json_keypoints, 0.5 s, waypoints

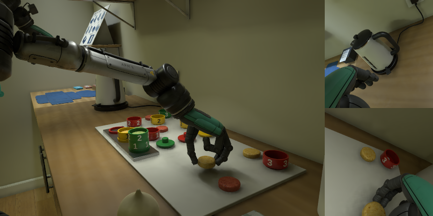R 369 -661 40, -1 -1 -100, 54 -84 0, 39, tips 15 19 124, 23 72 125, 6 73 125, -10 40 61, -21 40 56. L 453 20 272, 0 0 -100, -100 0 0, 96, tips 15 12 123, 21 -106 124, 4 -106 125, -13 -107 122, -28 -104 102. Base. Camera -148 -856 305, 83 51 -24, 51 -86 -4
{"right": {"points": [369.8, -660.0, 159.7, 352.9, -636.1, 39.7, 384.5, -685.6, 39.7], "thumb": [15.3, 18.7, 124.2], "index": [23.4, 72.3, 125.1], "middle": [6.3, 72.5, 125.1], "ring": [-9.8, 40.2, 61.2], "little": [-21.3, 39.9, 55.6]}, "left": {"points": [452.7, 20.1, 392.1, 394.6, 20.2, 272.1, 510.6, 20.2, 272.0], "thumb": [15.1, 12.0, 123.1], "index": [21.1, -105.7, 124.2], "middle": [4.0, -106.2, 125.3], "ring": [-12.5, -106.9, 121.6], "little": [-28.1, -104.4, 102.2]}, "base": [0.0, 0.0, 0.000]}

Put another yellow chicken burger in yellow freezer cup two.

{"right": {"points": [437.5, -582.7, 185.6, 424.0, -566.6, 65.5, 449.4, -601.0, 65.6], "thumb": [15.9, 23.4, 123.6], "index": [23.0, 69.8, 124.6], "middle": [6.3, 69.4, 124.4], "ring": [-9.8, 41.2, 59.2], "little": [-21.5, 40.7, 54.2]}, "left": {"points": [452.5, 20.6, 392.1, 394.5, 20.6, 272.2, 510.5, 20.6, 272.1]}, "base": [0.0, 0.1, 0.000]}
